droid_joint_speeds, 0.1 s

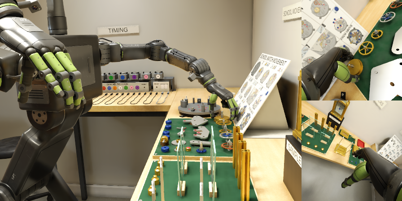R joints -15 79 58 115 86 -98 16, 350 -458 254, 0 0 -100, 100 0 0, 96, tips 15 -12 123, 21 106 124, 4 106 125, -13 107 122, -28 104 102. L joints 88 62 -102 98 67 -42 33, 548 295 22, 2 -1 -100, -97 25 -2, 66, tips 15 -6 124, 24 -87 125, 6 -87 125, -10 -40 66, -22 -39 60. Torso joints 428. Base. Camera 683 -835 344, -36 91 -21, 93 35 -5

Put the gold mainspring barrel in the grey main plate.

[0.00, 0.00, 0.00, 0.00, 0.00, 0.00, 0.00, 0.00, 0.000, 0.000, 0.000, 0.000, 0.000, 0.000, 0.000, 0.000, 0.000, 0.000, 0.000, 0.000, 0.000, 0.000, 0.000, -0.01, 0.00, 0.00, 0.00, -0.02, 0.01, 0.02, 0.31, 0.000, 0.000, 0.000, 0.000, 0.000, 0.000, 0.000, 0.000, 0.000, 0.000, 0.000, 0.000, 0.000, 0.000, 0.000, 0.000, 0.000, 0.000, 0.00]
